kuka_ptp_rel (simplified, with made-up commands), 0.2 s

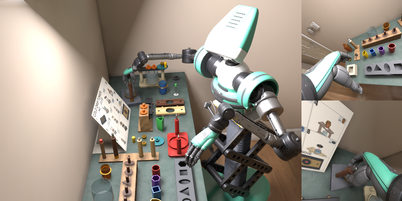R joints -20 67 39 108 47 -78 45, 430 -572 162, -1 0 -100, 73 -69 -1, 23, tips 14 28 124, 24 66 125, 6 65 125, -10 43 56, -22 42 51. L joints 36 68 4 117 68 -94 24, 471 371 309, 0 0 -100, -100 0 0, 96, tips 15 12 123, 21 -106 124, 4 -106 125, -12 -107 122, -28 -104 102. Torso joints 229. Base. Camera 991 1209 1226, -31 -78 -54, -91 41 -8

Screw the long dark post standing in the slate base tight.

R: PTP_REL {A1 -0.11, A2 -0.23, A3 0.16, A4 0.21, A5 -0.11, A6 -0.10, A7 -0.04}
R: GRIP(27.3)
R: SET_thumb({thumb_x 0.1, thumb_y -1.3, thumb_z 0.0})
R: SET_middle({middle_x 0.0, middle_y 1.8, middle_z 0.0})
